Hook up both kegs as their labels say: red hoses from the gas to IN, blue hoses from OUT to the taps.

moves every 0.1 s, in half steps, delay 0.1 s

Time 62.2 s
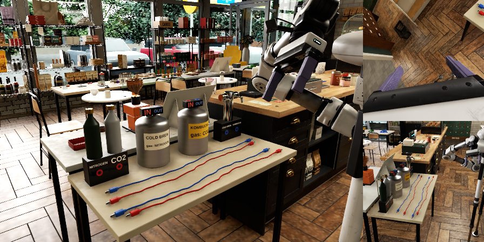C517 R549532396454580462482533592110e575536493

hold
B503501504
B510505515
B519510531
B528515546
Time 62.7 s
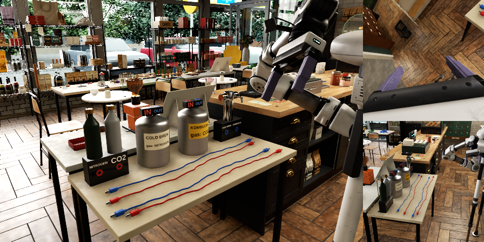C517 R548531395454580461479533592110e572536493

B535519558
B540522566
B543523571
B543523571
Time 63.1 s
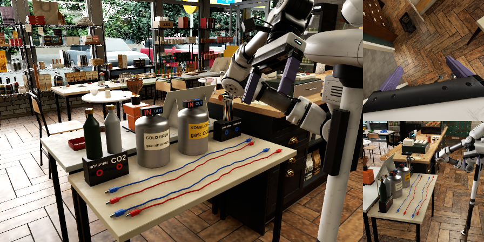C517 R534532388463580453462533586110e538536488

B541522568
B536520560
B530516550
B521511536
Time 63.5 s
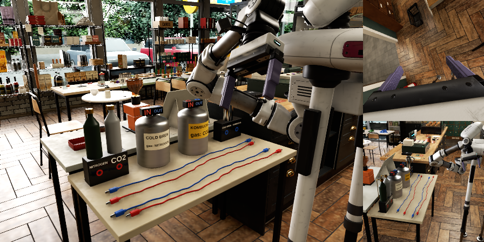C517 R523532379472580447447533578110e509536478

B512506521
hold
hold
hold
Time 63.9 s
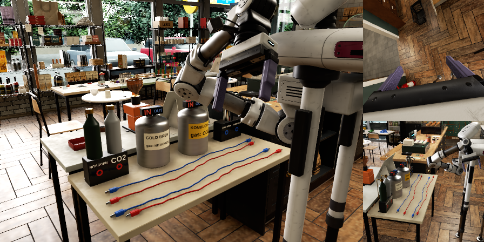C517 R522532376474580446444533576110e504536475

hold
hold
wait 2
R493506508500506500460
R487516519500512498460
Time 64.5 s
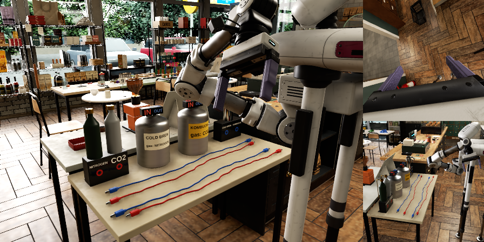C517 R522532377474580446444533576110e504536476

R473534538500524496460
R460550557500536496500e504522556
R447564573500548496460e509526571
R442570582500552494460e515528577
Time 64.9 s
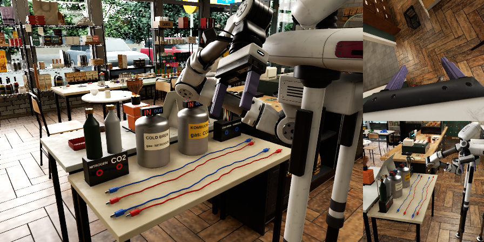C517 R516540386465581452462534586073e505541487

R442574588501556492462e536506597
R442574590500556494500e546498599
R446574593500556494500
R448574595500556494500
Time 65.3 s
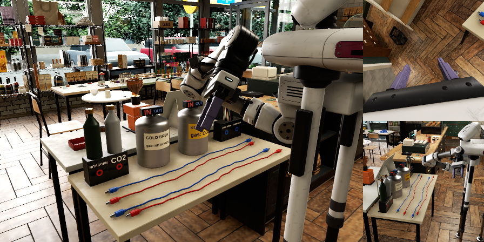C517 R503555404453582469500536593070e513543506

R449574597500556494500
R453574599498554496500e549514571
R457572603498554496500e561500572
R461572608500554496500
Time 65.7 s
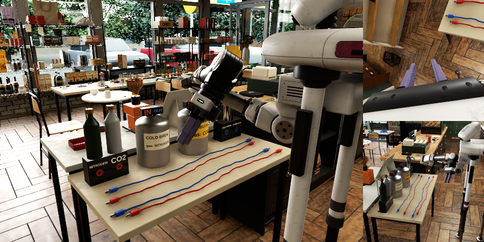C517 R493571425447584488538536585032e523546521

R465570610500552498500
R470568612502550498500
R478564617502550498500
R484562621502548498500
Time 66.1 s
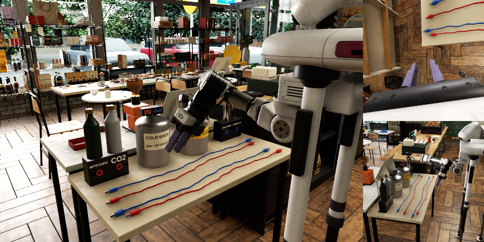C517 R487584446447585506564535568032e532549530

R492560626504544498500
R499558630504542496500
R511552631506538496500
R519546634508534497500
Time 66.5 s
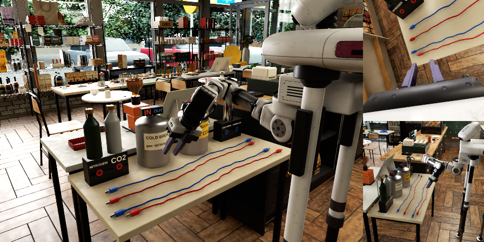C517 R485598476455586526585532541032e551556543

R527542634508532497500
R533538634508530495500e600524533
R541534635508526495500
R547532633511524493500
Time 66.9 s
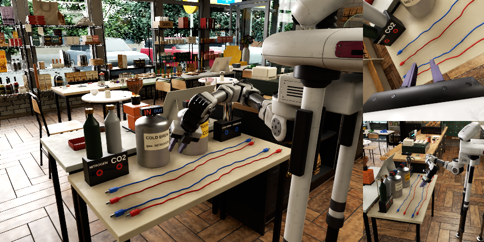C517 R492607504465585540593527523032e573561550

R553528632511522493500
R557526630511522493500
R564524629511522493500
R568524627511520491500
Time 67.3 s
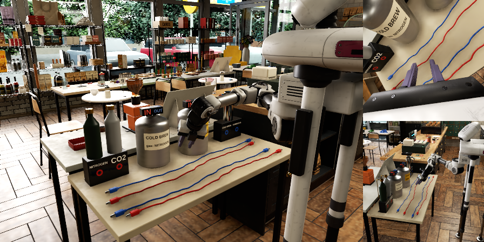C517 R504613531477583550597522509032e595562551

R572522625509520491500
R574520623509522491500
R578520619509524491500
R580522618509524491500
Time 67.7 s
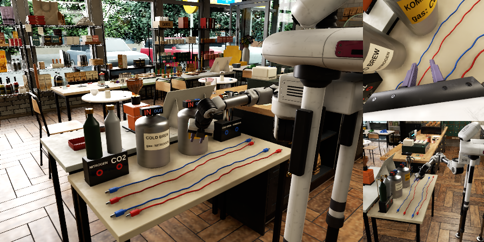C517 R520618557491581558599515495032e613562548

R584522616509526493500
R589522614509528493500e547494481
R591522610509528491500
R593522608509530491500
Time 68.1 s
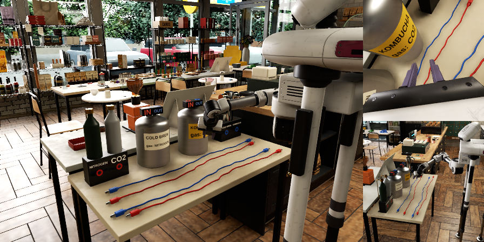C517 R538622581507578562597509477032e623561544

R593524604507530492500
R595524603507532492500
R598524601507532490500
R600526599507534490500
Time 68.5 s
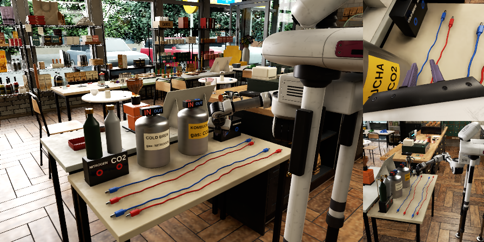C517 R559627603526574562590505456032e627564542

R600526597507534490500
R600528595507534490500
R600530593507534490500
R596534591505534492500
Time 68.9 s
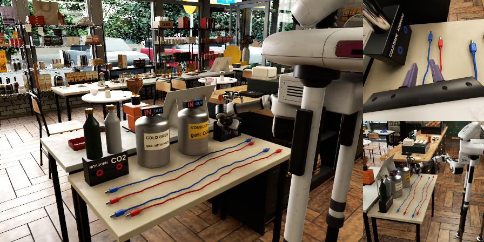C517 R580633623546569556577502436032e625569543

R585540580505530492500
R570544565504524494500
R545538541502514496500
R523528522
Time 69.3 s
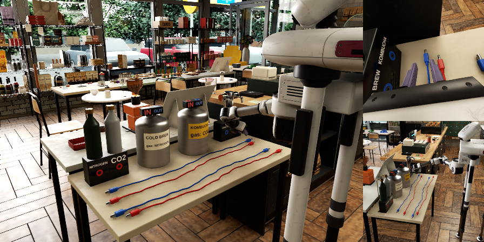C517 R598641639560565547562500422032e618576546

R505514508
R498506502500500500500
hold
hold
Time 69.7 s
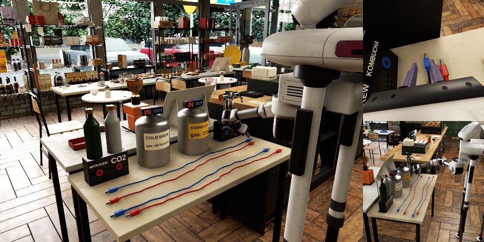C517 R600643640561565547561500421032e617577546

R506510502500502500500
R514522505500504500500
R520534505
R522540507500504500500
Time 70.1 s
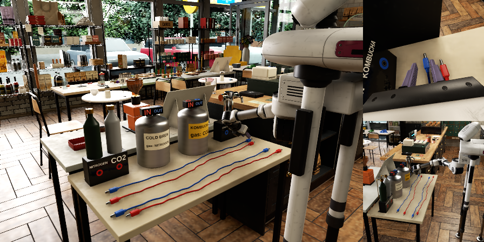C517 R602646641561565545560500420032e617580546

R518534505
R508524505
hold
hold
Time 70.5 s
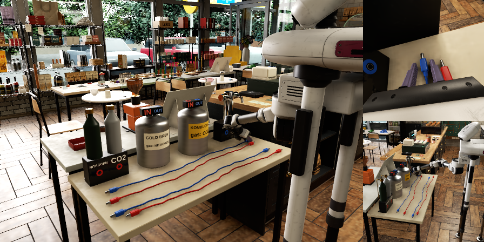C517 R604651642562564545558500419032e615583546

R502508500
R502508500500500500468
hold
hold
hold
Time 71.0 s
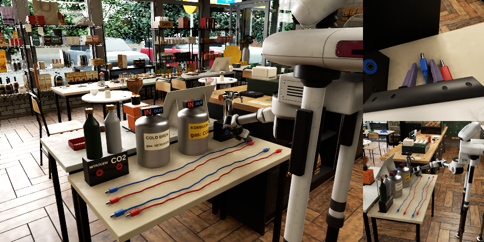C517 R604651642563564545558500419029e615583546

R502508502500498502500
hold
hold
hold
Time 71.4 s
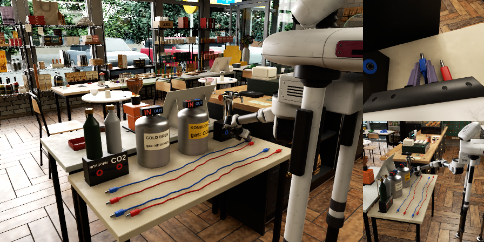C517 R604651642562564545559500419015e616583546

R498498500
R494484496498496502500
R489462489496482504500
R483446485491468507500
R479448483487452509500
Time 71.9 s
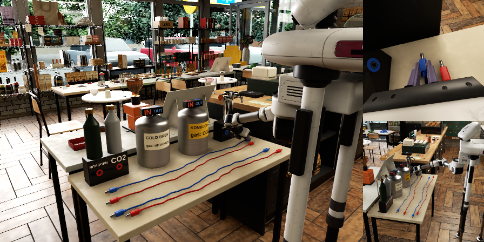C517 R603648641559565547563499422015e619580545

R477458480483442509500
R479468479483434509500
R480476477485432509500e573458451
R478486476489430509500
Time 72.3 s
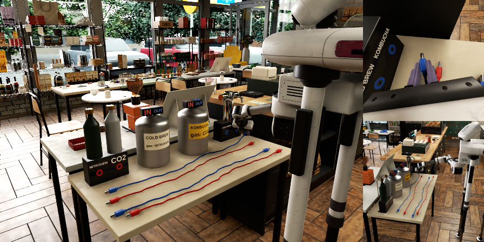C517 R599639637534574558588497453015e635570538

R476492476491430509500
R473500478497430510500
R469506480501430510500
R463512487509430511500
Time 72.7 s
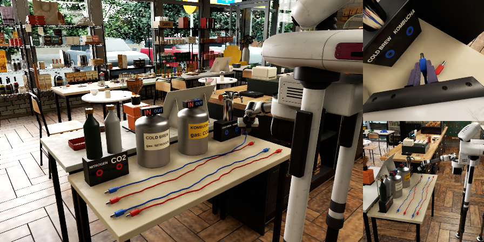C517 R593638631494578562600502507015e650566526

R460512495517432509500
R457512507524440508500
R457508517526452506500
R463504520520468503500
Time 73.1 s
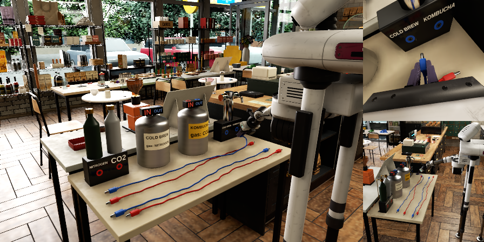C517 R585640631461569561586504551016e653574523

R475502516514482503500
R489500509506492500500
hold
hold
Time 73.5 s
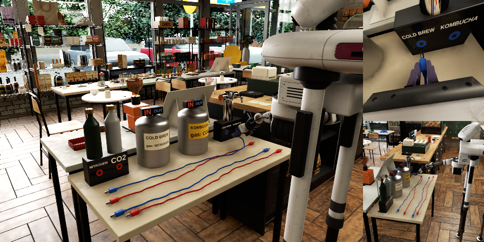C517 R580640634453564561579500561016e651579524

R500500500
R498500502
R495500510
R491500519
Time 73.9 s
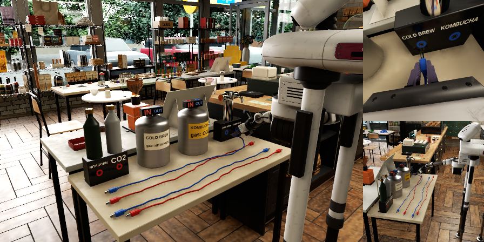C517 R580640635453564561579500561016e651579525

R488502523
R487502519
R489502517
R487500517
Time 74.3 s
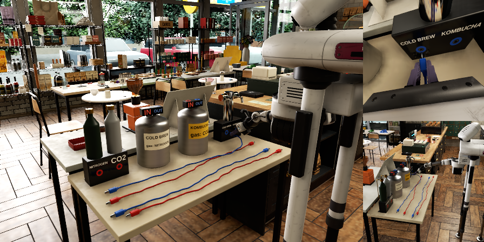C517 R577640639453564561579500561016e647580528

R485500521
R483500521
R489500513
hold
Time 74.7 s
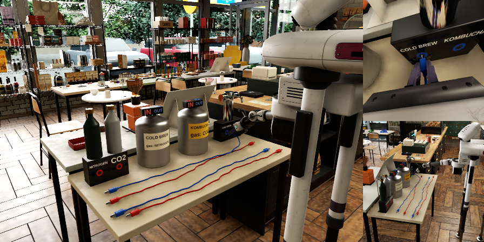C517 R575640643453564561579500561016e644581531

hold
R489500515504500502500
R482502525
R478502529504500502500
R478504529
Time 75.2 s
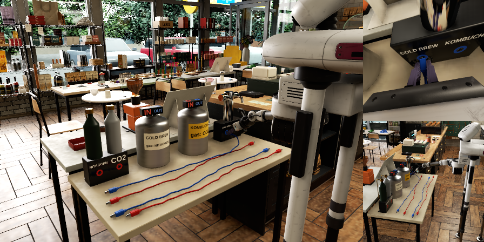C517 R574640644453564561579500561015e642583532

R480504527506502502500
hold
hold
R478502527506500504500
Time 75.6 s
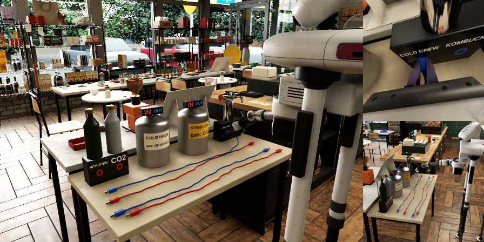C517 R573640645453564561579500561015e641583533

R476502528
R482502523
R489502513506500502500
R496500504502500500500
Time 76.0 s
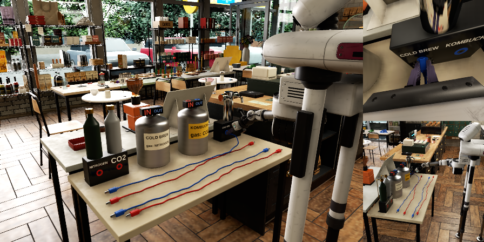C517 R573640645453564560579501561015e642582533

R502500496500500498500
R502500494
hold
hold
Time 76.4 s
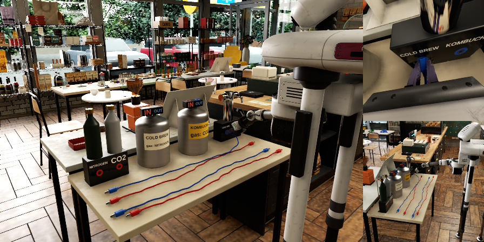C517 R573640645454564561579500561015e642581533

R502500496500500500516
R502500494
hold
R502500494498498500500
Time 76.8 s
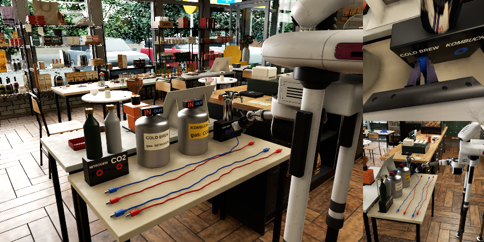C517 R573641645454564561580500561022e642581532

hold
hold
R502500498
R507494492
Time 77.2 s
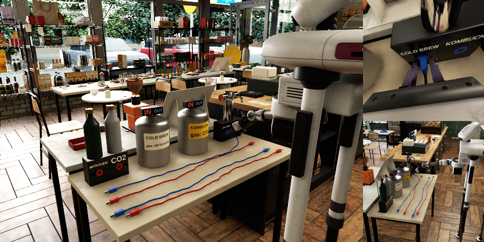C517 R574640644453565560579500561031e642581532

R509486479
R509474451500494500500
R499464420500486500500
R477464394502476500500
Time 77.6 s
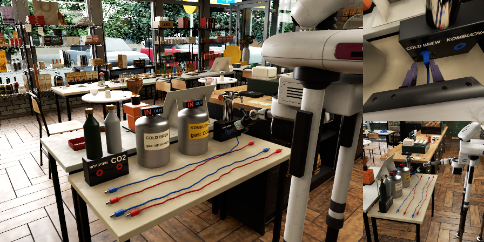C517 R575636634451565558576500565031e650577526

R450470378502468500500
R428480373502464500500
R416486374500462500500
R408490376500460500500
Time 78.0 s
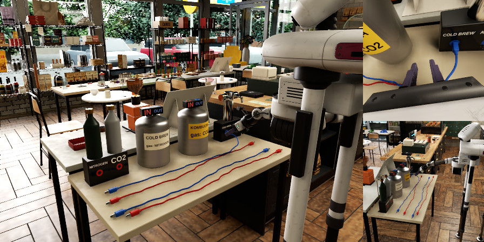C517 R562631609439564546559499581031e657574518

R402490379500462500500
R398492383498464500500
R393494385498464502500
R391496391498466502500
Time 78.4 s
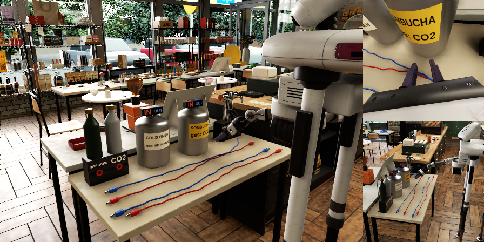C517 R541630585429565528536499593031e655574520

R389496394496468502500
R387496398494470502500
R384498402496472502500
R382500406496472502500
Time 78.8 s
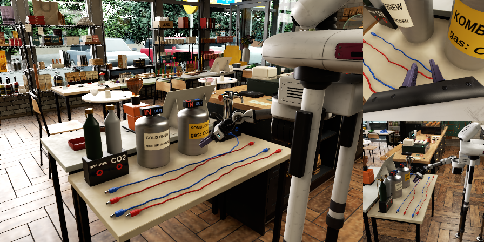C517 R517629564424564510515502599031e644573531

R382502408496472500500
R382502412496472500500
R379502414496472500500
R379504416496472500500
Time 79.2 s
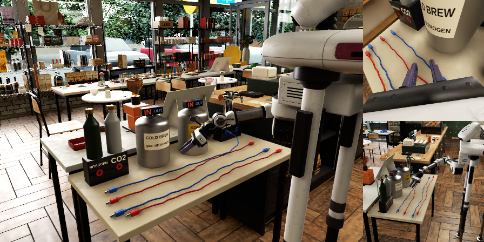C517 R491630546424565493495505600031e623575544

R379508418498470500500
R379510420500468502500
R379512422502468502500
R379514424504468502500
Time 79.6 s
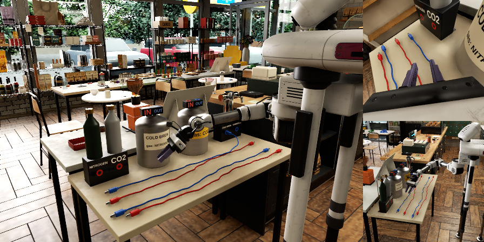C517 R465632529427564476473506596031e596581551

R379516424504466502500
R379522426504466502500
R382528430504466502500
R396536439506470502500
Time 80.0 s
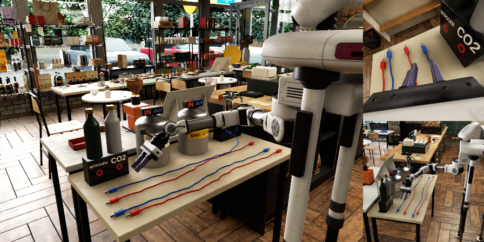C517 R439636514435564460449503586031e566589548

R413542450504476504500
R442538468502486502500
R471530484502494502500
R490514497
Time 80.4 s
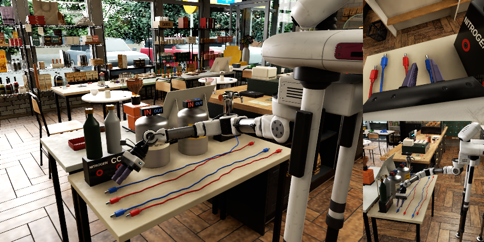C517 R426643506439564453439501579031e551596541

R498506500
hold
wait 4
R500498502
hold
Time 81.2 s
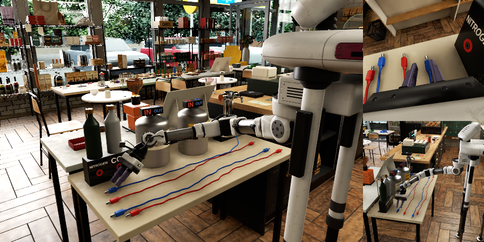C517 R426644506439564453439500579031e551597541

hold
hold
R496510502
R492522503500502500500
R488534503
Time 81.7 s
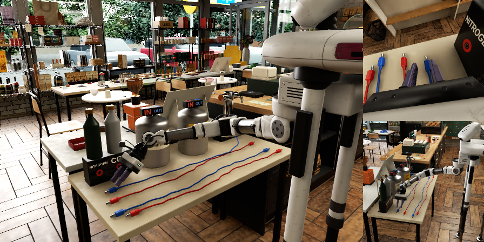C517 R425645506439564453439500579031e550598540

R486538503500502498500
R490532499
R494520498
R498510498
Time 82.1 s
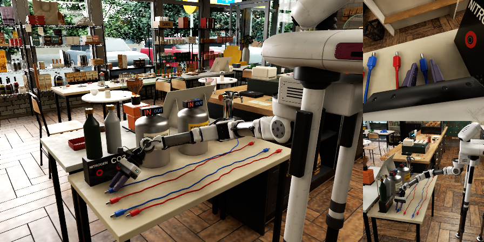C517 R423652507439564454440500580031e547601538

hold
R498504498500500500500
R500504498500500500468
hold
hold
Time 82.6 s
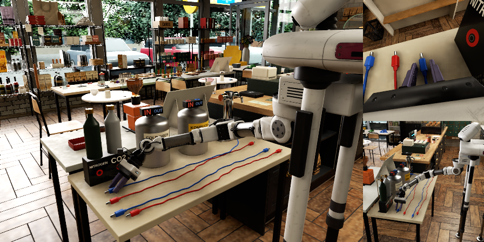C517 R423652507438564455441500580028e548601538

R500504498
R500504496
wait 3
R504494498500498500500
R510480499500496500500
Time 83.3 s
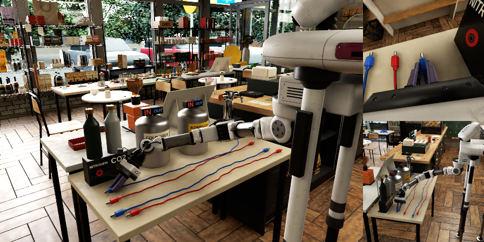C517 R423652507438564455440500580015e548601538

R524452500504488504500
R542432495507476509500
R559418488511464513500
R572414479515454517500
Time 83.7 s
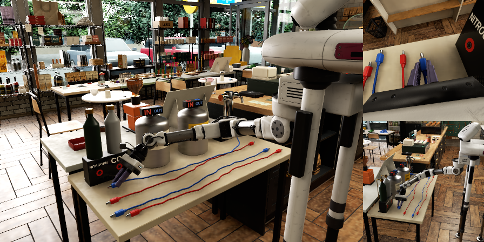C517 R428644506441564451434496575015e552598541

R576414477516448523500
R577416481518446525500
R575418487520448527500
R573418495522450532500
